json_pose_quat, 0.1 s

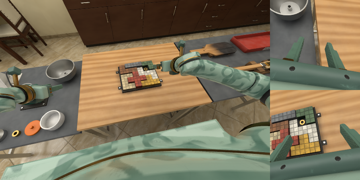R 483 -261 165, 71 0 -70, 0 -100 0, 110. L 465 327 156, 68 -17 -71, -25 -97 -1, 50. Base. Camera 120 -14 574, 50 -10 -86, -20 -98 0
{"right": {"position": [0.483, -0.261, 0.165], "rotation": [0.000, 0.923, 0.000, 0.385], "gripper": 0.110}, "left": {"position": [0.465, 0.327, 0.156], "rotation": [0.046, 0.918, -0.119, 0.375], "gripper": 0.050}, "base": [0.000, 0.000, 0.000]}

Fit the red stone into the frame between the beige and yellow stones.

{"done": true}
